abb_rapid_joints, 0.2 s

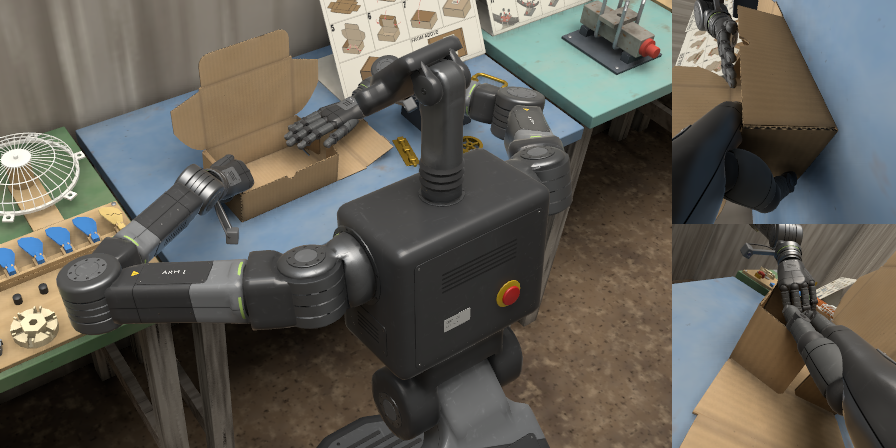R joints 78 39 -74 66 141 -72 -82, 543 -122 11, -14 48 -86, -2 87 49, 29, tips 55 104 74, 27 143 97, 4 154 102, -17 145 97, -40 124 84. L joints 84 55 -87 115 57 -31 -24, 543 120 21, 63 -2 -78, -9 99 -10, 6, tips 12 -36 122, 21 -55 123, 4 -58 123, -12 -59 121, -28 -60 109. Torso joints 172. Base. Camera -655 684 1211, 59 -41 -69, -55 -84 3
T_ROB_R: MoveAbsJ [77.5,39.3,-74.2,66.0,141.2,-71.8,-81.9], vmax, fine, tool0;
T_ROB_R: g_MoveTo 29.2;
T_ROB_R: Set_thumb [55.4,104.1,74.3];
T_ROB_R: Set_index [26.8,143.2,97.0];
T_ROB_R: Set_middle [4.1,153.5,102.0];
T_ROB_R: Set_ring [-17.5,144.7,97.0];
T_ROB_R: Set_little [-40.2,123.7,84.4];
T_ROB_L: MoveAbsJ [84.2,55.0,-87.4,114.7,57.0,-30.9,-23.8], vmax, fine, tool0;
T_ROB_L: g_MoveTo 5.6;
T_ROB_L: Set_thumb [12.2,-35.8,122.4];
T_ROB_L: Set_index [20.7,-55.4,123.0];
T_ROB_L: Set_middle [3.7,-57.6,123.2];
T_ROB_L: Set_ring [-12.2,-59.2,120.8];
T_ROB_L: Set_little [-27.7,-59.9,108.9];
Set_torso [172.4];
Set_base [0.0,0.0,0.0];

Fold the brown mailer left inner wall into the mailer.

T_ROB_R: MoveAbsJ [77.5,38.9,-74.8,65.4,140.9,-72.3,-81.0], vmax, fine, tool0;
T_ROB_R: g_MoveTo 29.3;
T_ROB_R: Set_thumb [55.4,104.4,74.6];
T_ROB_R: Set_index [26.7,142.5,97.2];
T_ROB_R: Set_middle [4.1,153.6,101.9];
T_ROB_R: Set_ring [-17.5,145.0,96.8];
T_ROB_R: Set_little [-41.2,124.7,81.4];
T_ROB_L: MoveAbsJ [82.0,55.5,-87.7,114.3,54.1,-27.6,-24.5], vmax, fine, tool0;
T_ROB_L: g_MoveTo 0.1;
T_ROB_L: Set_thumb [18.6,-64.2,109.5];
T_ROB_L: Set_index [20.6,-45.6,118.5];
T_ROB_L: Set_middle [4.0,-53.2,121.4];
T_ROB_L: Set_ring [-11.7,-57.4,120.2];
T_ROB_L: Set_little [-26.8,-58.9,109.2];
Set_torso [171.3];
Set_base [-0.1,0.0,0.0];
